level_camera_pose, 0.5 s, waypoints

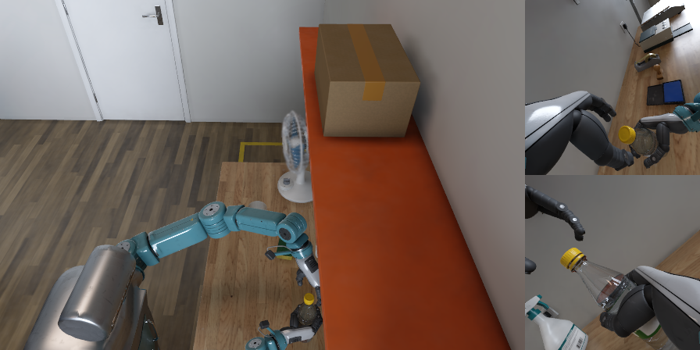R 150 1214 663, 37 0 93, 93 0 -37, 18, tips 15 28 122, 21 62 123, 4 60 122. L 138 1082 640, 0 100 0, -68 0 73, 68, tips 15 -5 125, 24 -89 125, 7 -89 125. Camera 1324, 0 68 73, 100 1 0
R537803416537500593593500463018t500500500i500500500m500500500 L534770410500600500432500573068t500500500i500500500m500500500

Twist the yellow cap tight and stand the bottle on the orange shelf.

R537804416537500593593500463003t501513497i499489497 L519765426500600500429500570069
